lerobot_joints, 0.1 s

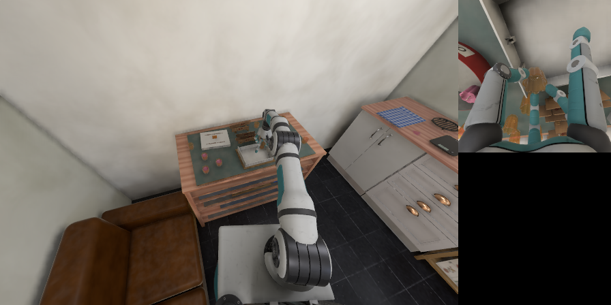R joints 7 77 40 0 63 -43, 789 -90 68, 0 -1 -100, 81 59 0, 41, tips 0 -28 146, 94 -30 144, 17 23 146, -17 23 146, -97 -31 142. Torso joints 838. Base. Camera 21 184 899, 64 -2 -77, -3 -100 0
{"j1.pos": 7.0, "j2.pos": 76.9, "j3.pos": 39.7, "j4.pos": -0.3, "j5.pos": 63.3, "j6.pos": -42.7, "grip.pos": 26, "thumb_x.pos": 0.0, "thumb_y.pos": -28.4, "thumb_z.pos": 146.0, "index_x.pos": 93.6, "index_y.pos": -30.1, "index_z.pos": 144.2, "middle_x.pos": 17.3, "middle_y.pos": 23.3, "middle_z.pos": 146.2, "ring_x.pos": -17.0, "ring_y.pos": 23.1, "ring_z.pos": 146.0, "little_x.pos": -97.3, "little_y.pos": -31.0, "little_z.pos": 141.9, "t1.pos": 837.6, "forward.pos": 0.0, "left.pos": 0.0, "turn_left.pos": 0.0}

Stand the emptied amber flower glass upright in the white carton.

{"j1.pos": 6.3, "j2.pos": 72.4, "j3.pos": 45.3, "j4.pos": 0.2, "j5.pos": 62.2, "j6.pos": -43.2, "grip.pos": 38, "thumb_x.pos": 0.0, "thumb_y.pos": -40.4, "thumb_z.pos": 146.0, "index_x.pos": 105.6, "index_y.pos": -34.1, "index_z.pos": 135.2, "middle_x.pos": 23.3, "middle_y.pos": 31.3, "middle_z.pos": 146.2, "ring_x.pos": -23.0, "ring_y.pos": 32.1, "ring_z.pos": 146.0, "little_x.pos": -104.3, "little_y.pos": -34.0, "little_z.pos": 136.9, "t1.pos": 837.8, "forward.pos": 0.1, "left.pos": -0.2, "turn_left.pos": 0.0}
